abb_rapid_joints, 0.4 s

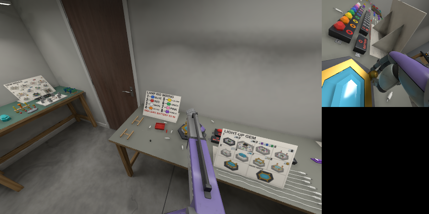R joints 21 85 215 -31 -105 122, 612 -330 938, 0 -1 -100, -83 -56 0, 13, tips 7 35 120, 25 62 122, 3 64 122, -8 29 67, -16 31 57. Torso joints 706. Base. Camera 44 150 1703, 80 -17 -57, -21 -98 0
MoveAbsJ [21.4,84.5,214.8,-31.3,-104.9,122.0], vmax, fine, tool0;
g_MoveTo 13.0;
Set_thumb [6.9,35.0,120.1];
Set_index [25.3,62.0,122.2];
Set_middle [3.4,63.9,122.0];
Set_ring [-8.4,28.7,66.8];
Set_little [-16.3,30.7,57.0];
Set_torso [705.9];
Set_base [0.0,0.0,0.0];

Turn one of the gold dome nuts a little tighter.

MoveAbsJ [21.5,84.7,213.0,-30.8,-104.7,121.5], vmax, fine, tool0;
g_MoveTo 0.3;
Set_thumb [7.4,35.3,119.7];
Set_index [25.7,62.1,121.5];
Set_middle [3.3,63.6,121.7];
Set_ring [-8.3,28.5,66.7];
Set_little [-16.0,30.7,56.9];
Set_base [-0.1,0.2,0.0];
